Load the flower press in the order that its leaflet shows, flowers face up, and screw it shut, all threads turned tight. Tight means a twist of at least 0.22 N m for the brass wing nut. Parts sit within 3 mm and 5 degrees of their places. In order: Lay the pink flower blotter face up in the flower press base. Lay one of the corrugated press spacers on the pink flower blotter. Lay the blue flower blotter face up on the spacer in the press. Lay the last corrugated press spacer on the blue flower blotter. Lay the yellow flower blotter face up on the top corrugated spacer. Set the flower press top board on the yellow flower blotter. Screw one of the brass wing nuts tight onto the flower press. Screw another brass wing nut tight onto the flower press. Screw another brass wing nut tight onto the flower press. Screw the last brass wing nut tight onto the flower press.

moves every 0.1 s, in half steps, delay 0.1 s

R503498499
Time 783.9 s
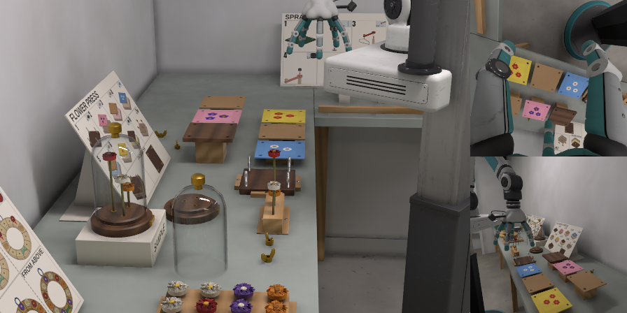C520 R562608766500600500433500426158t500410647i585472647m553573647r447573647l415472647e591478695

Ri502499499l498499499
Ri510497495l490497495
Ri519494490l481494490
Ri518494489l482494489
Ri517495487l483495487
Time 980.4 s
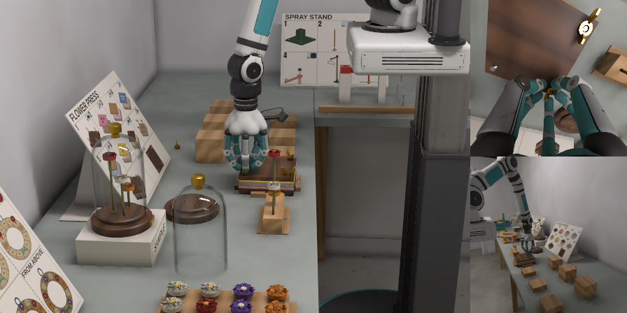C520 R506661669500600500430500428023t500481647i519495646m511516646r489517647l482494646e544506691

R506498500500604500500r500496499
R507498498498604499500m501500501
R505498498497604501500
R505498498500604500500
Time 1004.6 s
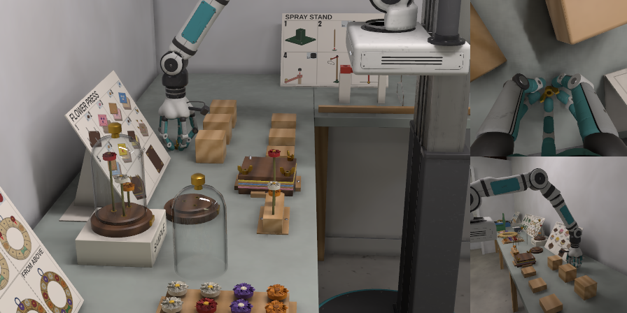C520 R456676752500600500401500483026t500480647i520493647m512517647r487517647l479493647e520535741

Rt500506499i494502499m496495499r504495499l505502499
Rt500502500m498497499r502498499l503501499
Rt500505497i492503495m494492495r506492495l507503495
Rt500509495i486506491m490487491r510487491l514506492
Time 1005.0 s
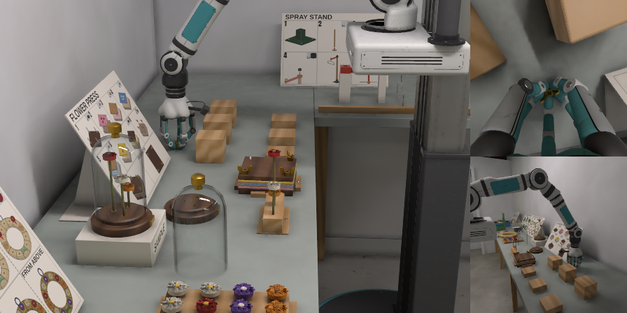C520 R456676752500600500401500483016t500486647i515494647m510514648r490514648l485494647e521535741

Rt500510494i484507490m488484489r511484489l516507490
R502494501t500510494m488484488r512484488
R502486501
R502476501
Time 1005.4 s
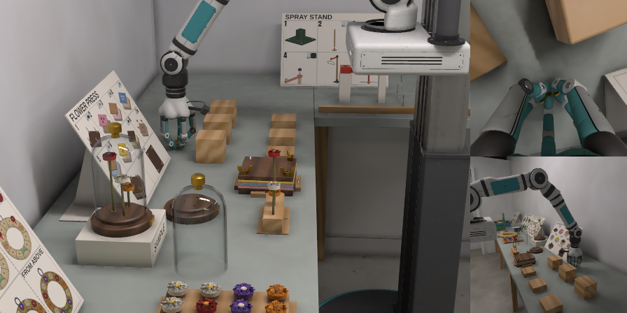C520 R456676752500600500401500483013t500489645i511495645m510512647r490513647l488495645e521535741

R502466501m487485488
R504456501500488500500
R504446500500466500500r513484488
R510440491500448500500l513507491
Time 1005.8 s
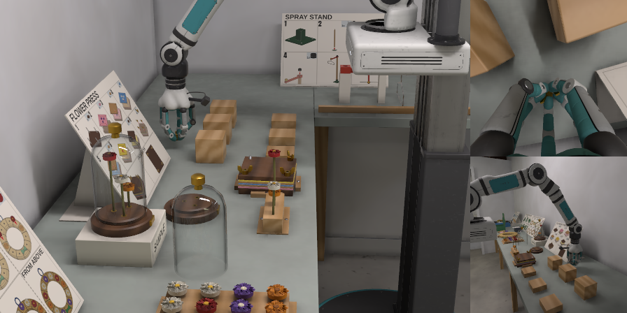C520 R456668752500600500403500476012t500489645i511495645m509512647r490513647l488494645e522529741

R518436481501434498500
R530438471501426498500
R542446458500420500500
R550458448500414500500
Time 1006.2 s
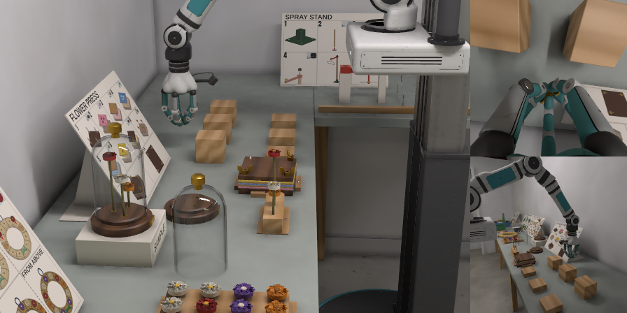C520 R461655747500600500427500431012t500489645i511495645m509512647r491513647l488495645e527517738

R555470442500408500500
R558480439500404500500
R560486437500402500500
R563492436501402498500
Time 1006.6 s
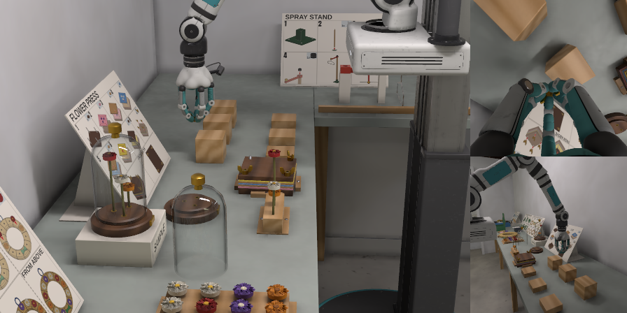C520 R473649734499600500490500401012t500489645i511495645m509512647r491513647l488495645e534506731

R563498436501402498500i488506492m486485488l513508492
R563502436498404499500
R562504438498404499500
R560502439500406500500
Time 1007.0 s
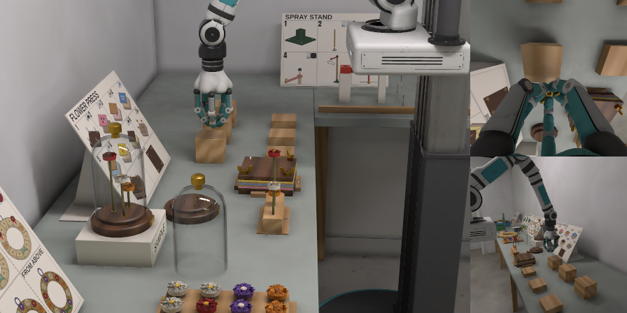C520 R487649719500600500560500420012t500489645i511495645m509512647r491513647l488495645e539500724

R560502439500412500500
R556502442500418500500
R552504447500422500500
R548502452498430499500i488507492r513484487l513509491
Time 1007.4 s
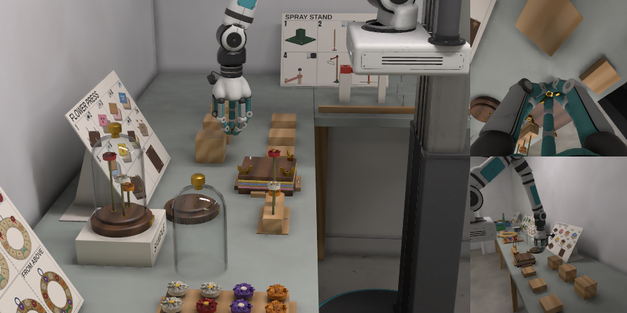C520 R499650706499600501597501474012t500489645i511495645m509512647r491513647l488495646e543496716

R542502458498440499500
R537504465500458500500
R530506473500482500500
R522508483
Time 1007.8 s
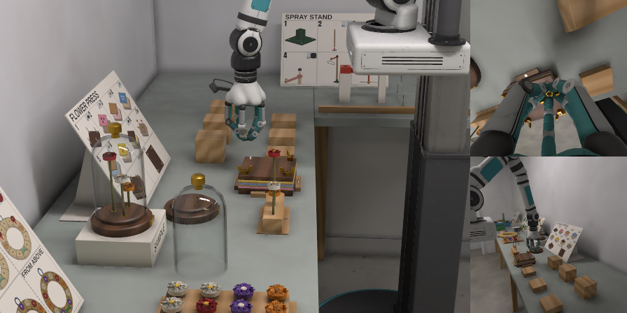C520 R507651697499600501599501513012t500489645i511495645m509512647r491513647l488495646e546495709

R512512492
R505510498
R502502501498500499500
R502498501
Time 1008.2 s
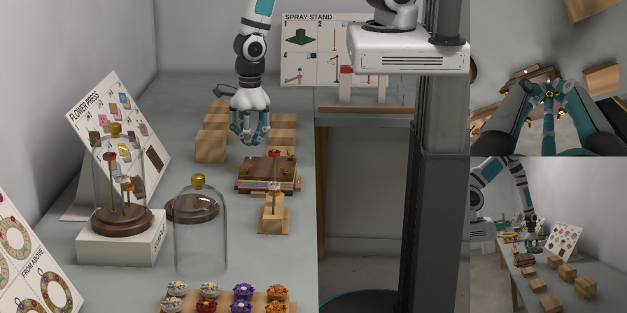C520 R509654694500600500599500513012t500489645i511495645m509512647r491513647l488495646e546496707

hold
Rt500509495i489506493m486484487l512510491
R501506503
R501520503
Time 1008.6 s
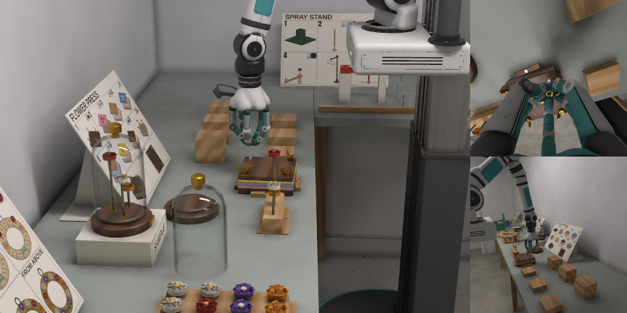C520 R509654694500600500599500513012t500489645i511495645m509512647r491513647l488495645e546496707

R501528503
R502530501
R502524501
R504516501
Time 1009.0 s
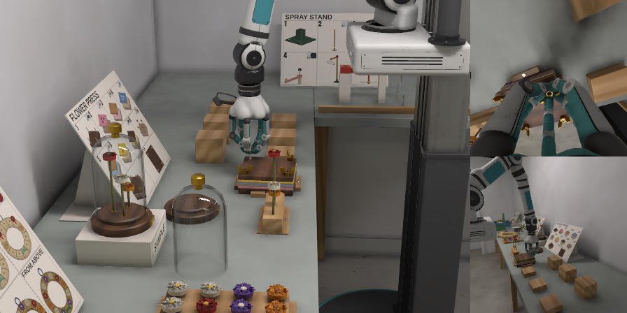C520 R509660694500600500599500513012t500489645i511495645m509512647r491513647l488495645e542501706

R503510503
R501506503
hold
R501504503
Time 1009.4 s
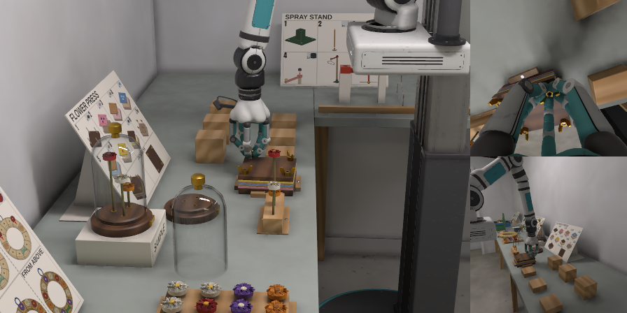C520 R509662694500600500599500513012t500489645i511495645m509512647r491513647l488495645e540503705

hold
hold
R499504502
R499504504
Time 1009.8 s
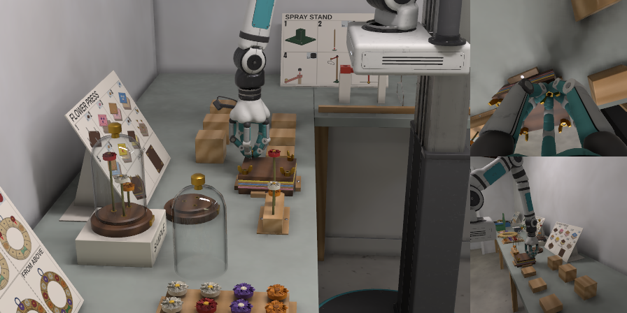C520 R509662694500600500599500513012t500489645i511495645m509512647r491513647l488495645e540503705

R499504502
R500504500t500508495i490506494r512482487l511511492
R503500497
R505500498
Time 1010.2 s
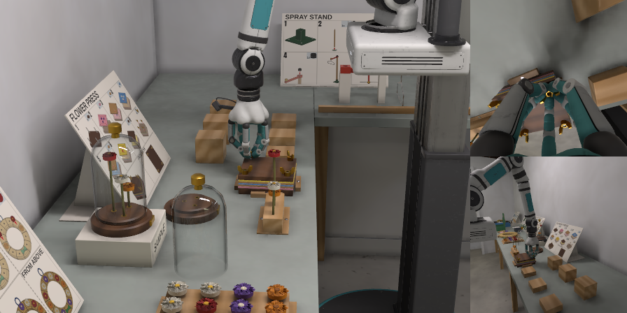C520 R509663695500600500599500513012t500489645i512495645m509512647r492513646l488495645e540503705

R507500498
R509500499
R508500501
R507500505500500500500i490508494m486484487r510482487l510511492
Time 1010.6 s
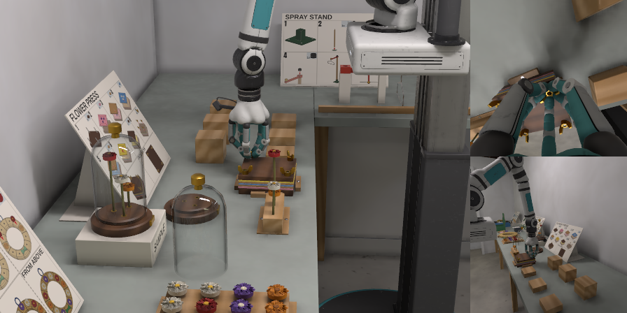C520 R509663694500600500599500513012t500488645i512494646m509512647r492513646l489494645e540503705

hold
R504500506
R502500505
R501500503
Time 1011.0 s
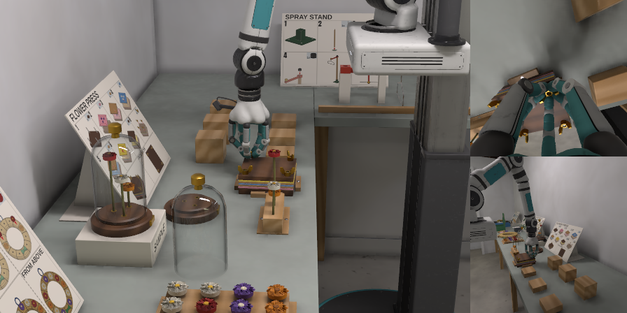C520 R509663695500600500599500513012t500488645i511494646m509512646r492513646l488494645e540503705

R502500501
R504500500
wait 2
R504502501i491509493r510482487l511512492
R504504501500508500500
R504504501500544500500
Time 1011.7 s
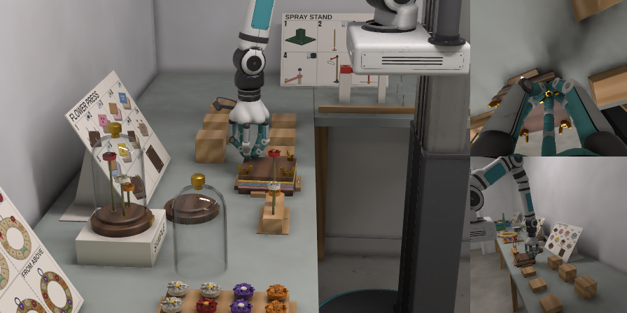C520 R509663695500600500599500513012t500488645i511494646m509512646r492513646l488494645e540503705

R503502503500584500500
R505502504500602500500
R506502502500606500500i491509494r509481488
R506502502500606500500
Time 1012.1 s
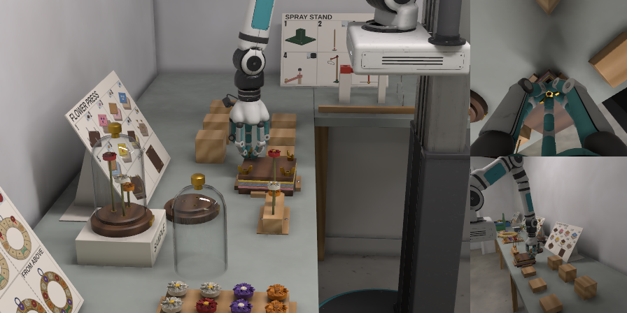C520 R509663695500600500592500462012t500488645i511494645m509512646r492513646l488494645e540503705

R506502502500606500500
R506502502500606500500
R506502502500606500500
R506502502499606502500
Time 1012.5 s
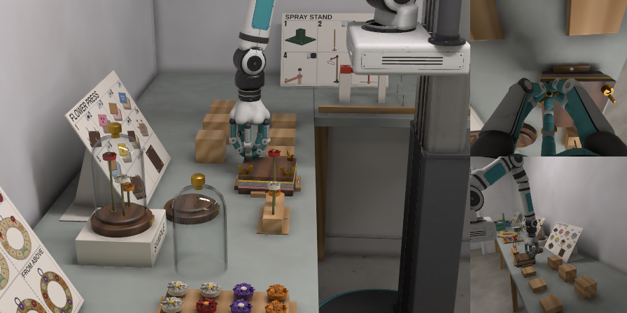C520 R509663695500600500537500407012t500488645i511494645m509512646r491512646l488494645e540503705

R506502502499606502500
R504502501498606499500
R504502501498606499500
R504502500500606500500
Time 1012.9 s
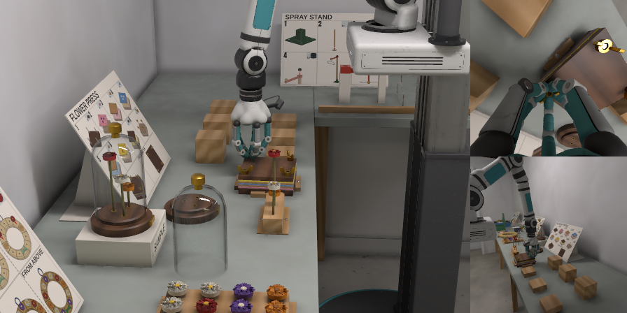C520 R510663695500600500460500408012t500488645i511495645m509512646r491512646l488494645e540503705

R504502500500606500500
R504502501500608500500
R504502501498606499500
R504502501498606499500
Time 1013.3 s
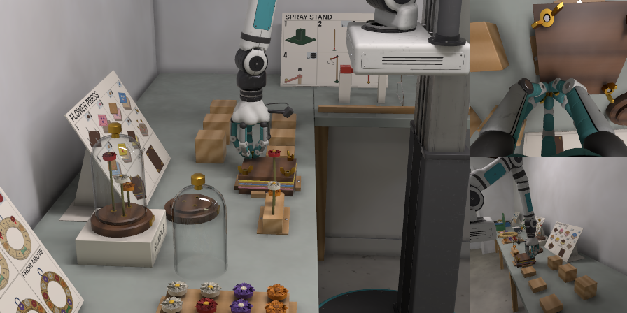C520 R510663695499600500406499466012t500488645i511495645m509512646r491512646l488495645e540503705

R502502501500606500500
R502502501501606498500
R502500501498606499500
R502500501498606499500
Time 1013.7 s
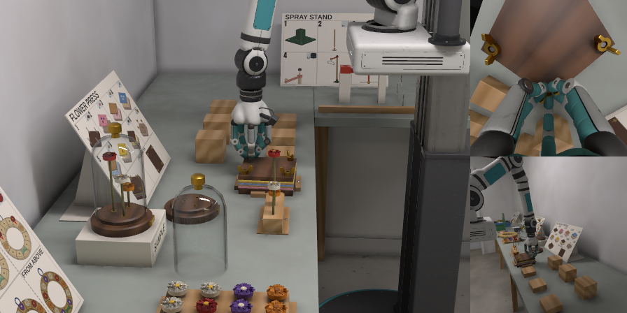C520 R510663694500600500410500543012t500488645i511495645m509512646r491512646l488495645e540503705

R502500501500606500500
R502500501500606500500
R504500501500606500500
R503500503500606500500i492509495m485485487r510481487l510512492
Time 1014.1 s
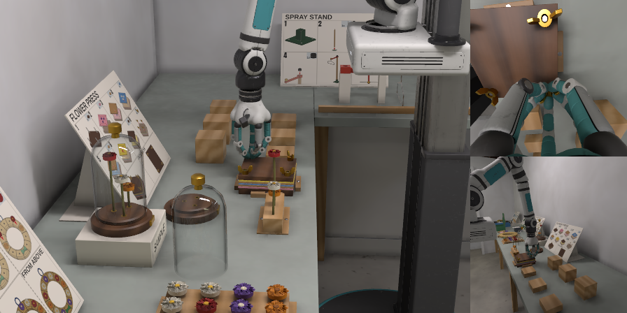C520 R510663694500600500467500595012t500488645i511495645m509512646r491512646l488495645e540503704

R503500503498606499500
R503500503498606499500
R503500503500606500500
R503500503500606500500
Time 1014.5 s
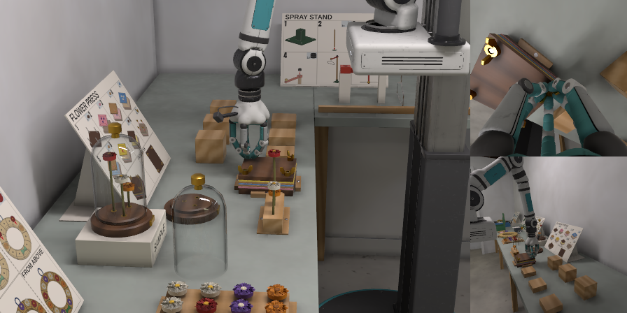C520 R509663694500600500545500589012t500488645i511495646m509512646r491512646l488495645e540503705

R503500503500578500500
R504500501500534500500
R504500501500508500500
hold
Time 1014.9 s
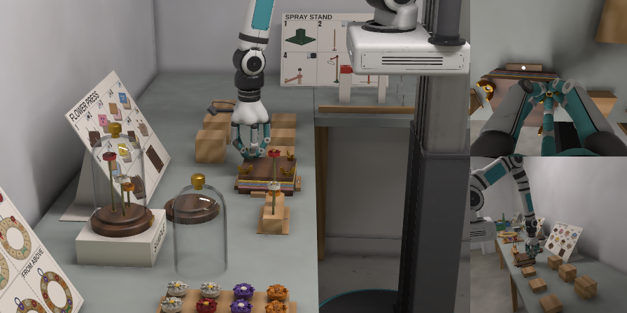C520 R509663694500600500585500552012t500488645i511495646m508512646r491512646l488495645e540503705

Ri491507494m487484488r510482488l510510493
Rt500504498i496504498m494492495r505491495l505506497
Rt500499500i500501500m499500500r500499500l500501500
Ri501500500m500501500r499500500l499500500
Rr499500500
Rt500500499i501500499m500501499r499500499l499500499
Rt500499500i502500500r499501500l498500500
R504500501t500497500i503500500m501502499r498502499l496500500
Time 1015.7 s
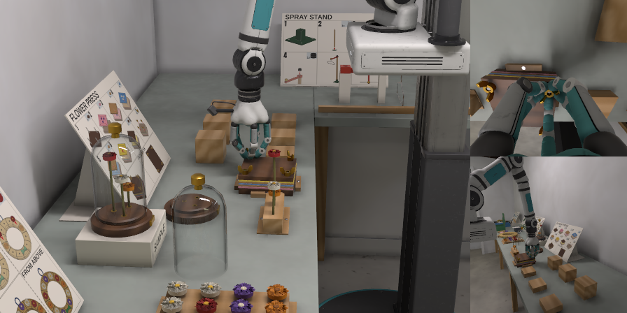C520 R509663694500600500586500552017t500486645i513493646m510514647r489514647l487493645e540503705

Rt500498500i503500500m501502500
Ri503500500r499501500l496501500
hold
R502498501i502501500r501500500
R500496500
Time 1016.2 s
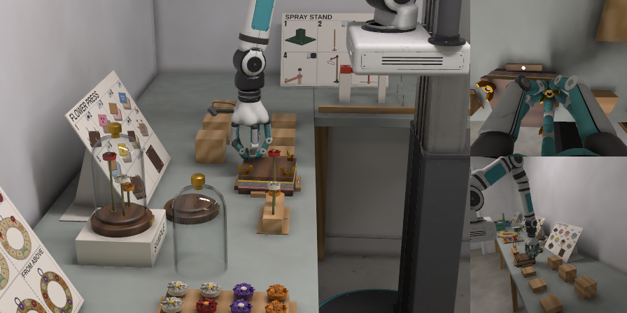C520 R509663694500600500585500552021t500484645i516493646m511516646r488516647l483493645e539504705

R500486500
R501472503i499500500l500501500
R505468504500472500500l502500500
R507470505500430500500
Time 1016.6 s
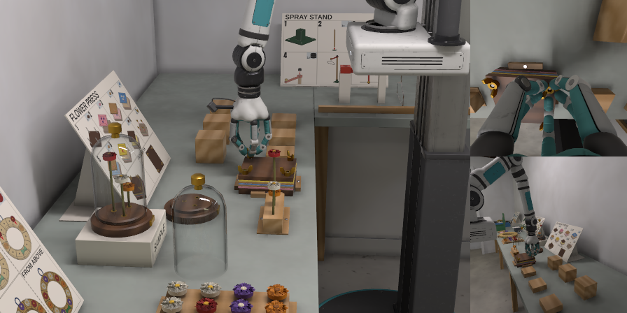C520 R509659694500600500584500554021t500484645i517493646m511516646r489516646l482493645e541501705

R507480505500404500500
R505492504500396500500t500499500
R501496503500396500500t500498500i502500500l500501500
R500498500500396500500t500498501i502501501l499501501
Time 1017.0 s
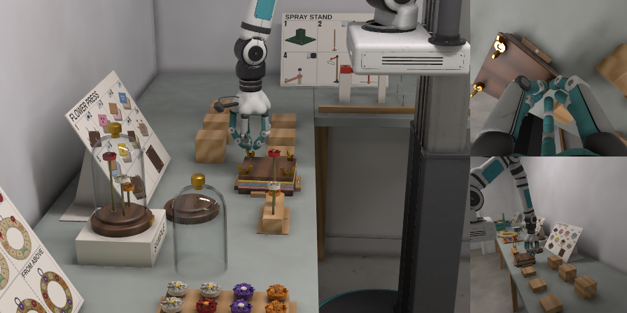C520 R510656695500600500527500596021t500483645i516493646m511516646r489516646l484493645e544498706

R502498501500396500500t500498501l498501501
R502498501500396500500
R501498503500396500500
R501498503500396500500
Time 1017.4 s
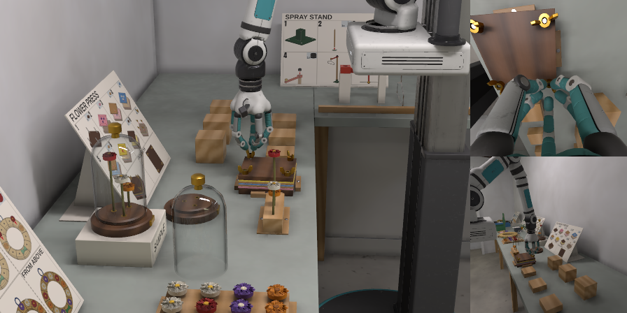C520 R510656694500600500451500587022t500481646i518494647m511516646r489516646l482494646e544498706

R501498503500396500500
R502498501500396500500
R502498501500396500500
R502498501500396500500
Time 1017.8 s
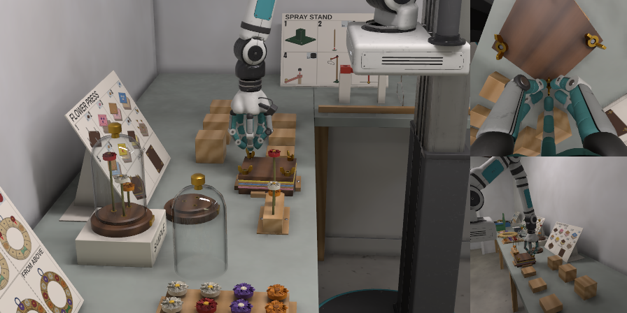C520 R510656694500600500403500526023t500481646i518494647m511516646r489516646l482494646e544498706

R503498503500396500500
R503498503500396500500
R502500501500396500500
R502500501500396500500
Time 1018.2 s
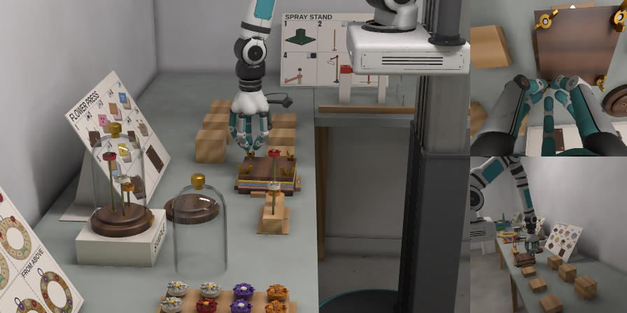C520 R510656695500600500414500449023t500481646i518494647m511516646r489516646l482494646e544498706

R502498501500396500500
R501498503500396500500
R501498503500396500500
R502498501500396500500
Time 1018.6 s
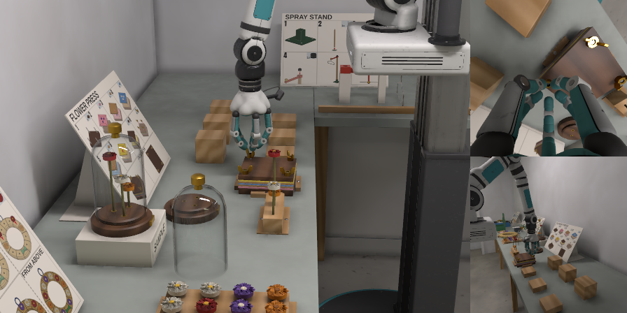C520 R510656694500600500476500403023t500481646i518494647m511516646r489516646l482494646e544498706

R500498500500396500500
R501498498500394500500
R501498496499394502500
R501500496499406502500
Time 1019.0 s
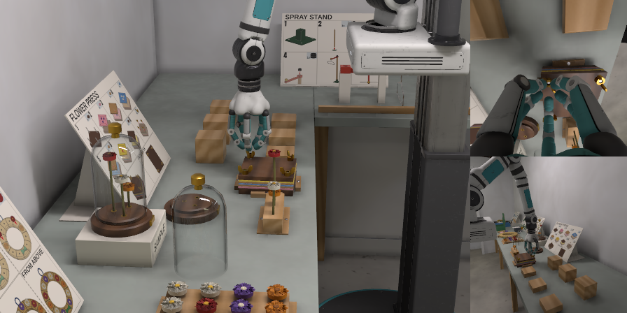C520 R509656694500600500553500415023t500481646i518494647m511516646r489516646l482494646e544498706

R503502497500426500500
R503510499500450500500
R504522501500478500500
R504524501
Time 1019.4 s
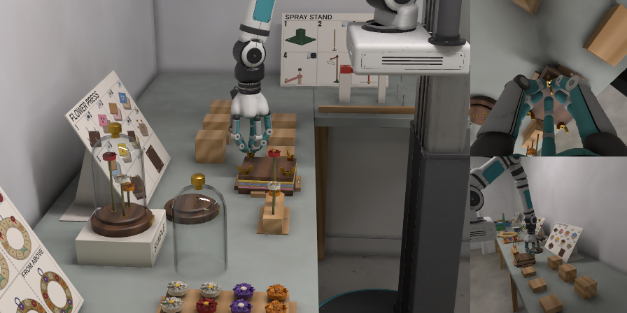C520 R509658693500600500587500450023t500481646i518494647m511516646r489516646l482494646e543499705

hold
hold
hold
R499498504499544502500
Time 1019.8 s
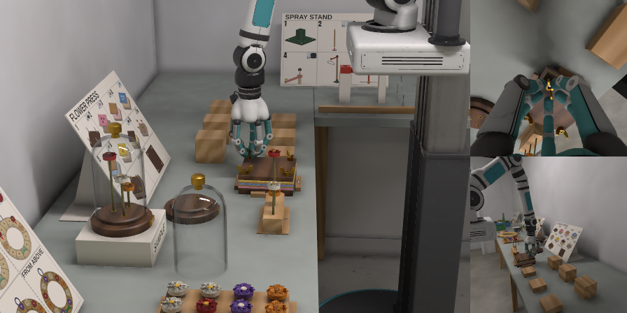C520 R510661693500600500587500450023t500481646i518494647m511516646r488516646l482494646e541502704

R494498504500588500500r501500500
R496498505500602500500
R498498506500604500500
R500498506500604500500m499499500
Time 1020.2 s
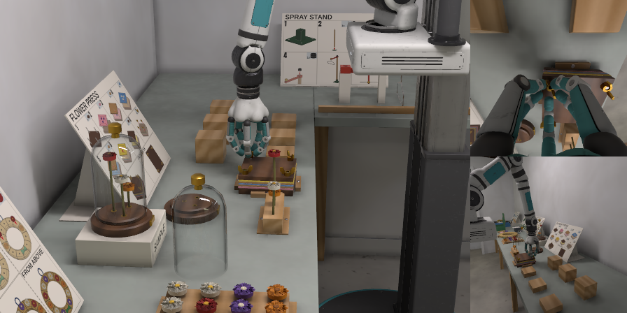C520 R508661693500600500542500409023t500481646i518494647m512516647r489516646l482494646e541502705

R500498506500604500500
R502498507500604500500
R503498508500604500500m498499499
R503500508500604500500t500499500
